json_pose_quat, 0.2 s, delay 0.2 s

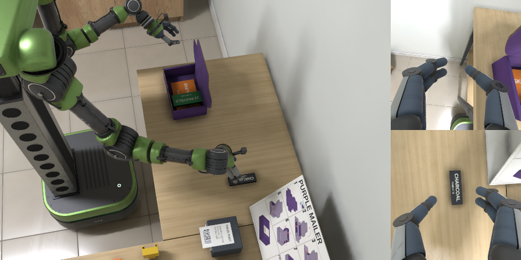R 633 -429 884, 44 -13 -89, -5 -99 12, 74, tips 0 -46 146, 12 45 147, -12 45 147. L 547 251 881, 74 -2 -67, -2 -100 0, 33, tips 0 26 146, 12 -24 146, -12 -24 146. Base. Camera 285 -1038 2434, 13 46 -88, 97 -24 2
{"right": {"position": [0.633, -0.429, 0.884], "rotation": [0.064, 0.972, -0.010, 0.227], "gripper": 0.074, "thumb": [0.000, -0.046, 0.146], "index": [0.012, 0.045, 0.147], "middle": [-0.012, 0.045, 0.147]}, "left": {"position": [0.547, 0.251, 0.881], "rotation": [0.005, 0.914, -0.010, 0.406], "gripper": 0.033, "thumb": [0.000, 0.026, 0.146], "index": [0.012, -0.024, 0.146], "middle": [-0.012, -0.024, 0.146]}, "base": [0.000, 0.000, 0.000]}

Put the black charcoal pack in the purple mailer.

{"right": {"position": [0.655, -0.437, 0.822], "rotation": [0.065, 0.972, -0.015, 0.226], "gripper": 0.058, "thumb": [0.000, -0.038, 0.146], "index": [0.012, 0.037, 0.147], "middle": [-0.012, 0.037, 0.147]}, "left": {"rotation": [0.006, 0.914, -0.010, 0.405], "index": [0.012, -0.025, 0.147]}}
